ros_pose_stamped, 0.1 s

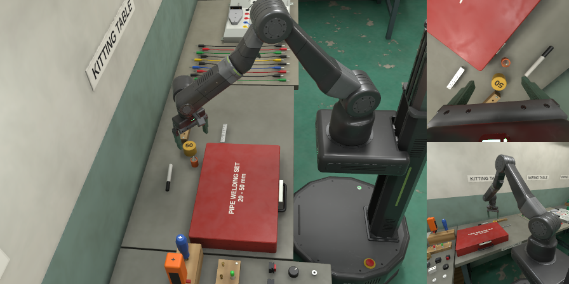R 618 83 107, 0 0 -100, 70 71 0, 105. Base. Camera 313 1118 1191, 15 -68 -72, -99 -12 -9
pose: {position: {x: 0.6184, y: 0.0826, z: 0.1071}, orientation: {x: -0.379, y: -0.925, z: 0.001, w: 0.000}}
gripper: {position: 0.1051}
base: {forward: 0.0000, left: 0.0000, turn_left: 0.000}

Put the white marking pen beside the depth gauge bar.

pose: {position: {x: 0.6387, y: 0.1075, z: 0.1073}, orientation: {x: -0.454, y: -0.891, z: 0.000, w: -0.003}}
base: {forward: -0.0001, left: 0.0001, turn_left: 0.000}
